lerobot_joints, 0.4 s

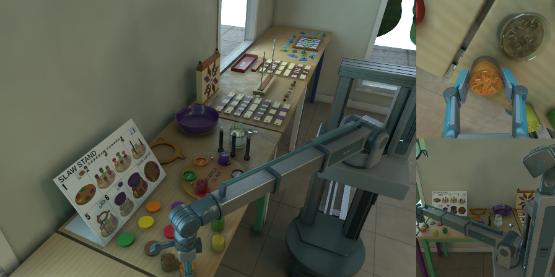R joints 29 93 218 205 0 -93 24, 819 -430 42, 0 0 -100, -81 -59 0, 49. Torso joints 530. Base. Camera 1331 -120 971, -74 -35 -58, -43 91 0
{"j1.pos": 29.2, "j2.pos": 93.2, "j3.pos": 217.6, "j4.pos": 204.9, "j5.pos": -0.2, "j6.pos": -93.3, "j7.pos": 24.5, "grip.pos": 51, "t1.pos": 530.2, "forward.pos": 0.0, "left.pos": 0.0, "turn_left.pos": 0.0}

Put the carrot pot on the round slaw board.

{"j1.pos": 33.4, "j2.pos": 96.4, "j3.pos": 195.7, "j4.pos": 183.3, "j5.pos": -0.1, "j6.pos": -96.5, "j7.pos": 20.3, "grip.pos": 47, "t1.pos": 530.3, "forward.pos": 0.1, "left.pos": 0.0, "turn_left.pos": 0.0}
